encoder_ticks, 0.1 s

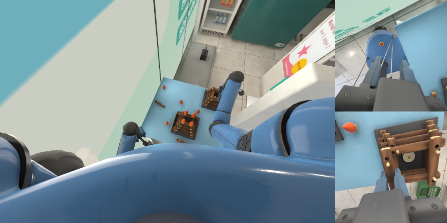R joints 29 19 91 0 -110 -95, 484 -441 140, 0 0 -100, 91 -42 0, 17. L joints -17 -26 128 0 -102 47, 265 162 84, 0 0 -100, 50 -86 0, 42. Torso joints 756. Base. Camera 90 -6 860, 41 -5 -91, -11 -99 0
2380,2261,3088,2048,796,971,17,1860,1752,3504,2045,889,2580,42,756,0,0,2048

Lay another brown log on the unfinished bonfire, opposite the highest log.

2378,2278,3057,2049,809,973,0,1860,1752,3503,2045,889,2579,42,756,0,0,2048
